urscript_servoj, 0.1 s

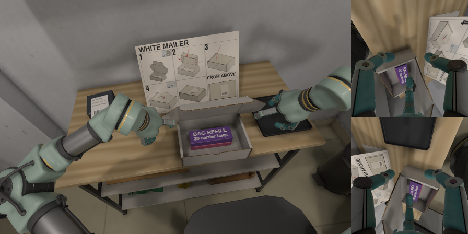R joints 83 51 -58 130 -138 118 62, 462 -191 162, 43 20 -88, -83 47 -29, 71, tips 0 -43 147, 38 22 147, -38 22 146. L joints 91 51 -70 125 -130 105 61, 485 183 164, 41 -23 -88, 86 40 30, 70, tips 0 43 146, 37 -22 147, -37 -21 147. Torso joints 296. Base. Camera 118 131 695, 60 -2 -80, -14 -99 -8
servoj([1.4487, 0.8910, -1.0112, 2.2764, -2.4104, 2.0510, 1.0758]) # right
rq_move(128) # right
set_thumb([0.000, -0.043, 0.147]) # right
set_index([0.038, 0.022, 0.147]) # right
set_middle([-0.038, 0.022, 0.146]) # right
servoj([1.5938, 0.8988, -1.2163, 2.1786, -2.2728, 1.8367, 1.0667]) # left
rq_move(130) # left
set_thumb([0.000, 0.043, 0.146]) # left
set_index([0.037, -0.022, 0.147]) # left
set_middle([-0.037, -0.021, 0.147]) # left
set_torso([0.296])
set_base([0.000, 0.000, 0.0000])

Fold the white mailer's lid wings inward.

servoj([1.3876, 0.8406, -1.0237, 2.3112, -2.5462, 2.0222, 1.2357]) # right
set_thumb([0.000, -0.044, 0.147]) # right
set_index([0.038, 0.022, 0.146]) # right
set_middle([-0.038, 0.021, 0.146]) # right
servoj([1.5246, 0.8557, -1.2113, 2.2424, -2.3964, 1.8032, 1.2584]) # left
rq_move(129) # left
set_index([0.038, -0.022, 0.147]) # left
set_base([0.000, 0.000, 0.0003])
